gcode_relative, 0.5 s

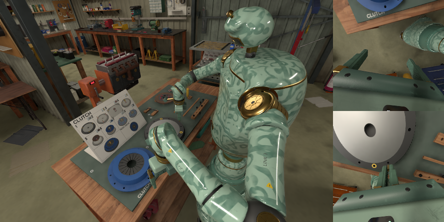R 342 -117 110, 0 -1 -100, 7 -100 1, 7. L 344 351 207, 0 1 -100, -79 -62 0, 110. Base. Camera 266 664 750, 16 -79 -59, -99 -15 -7

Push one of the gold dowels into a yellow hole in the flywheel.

T1 G91 G1 X-12.6 Y52.1 Z-24.3 A0.2 B0.1 C0.0 S0.0
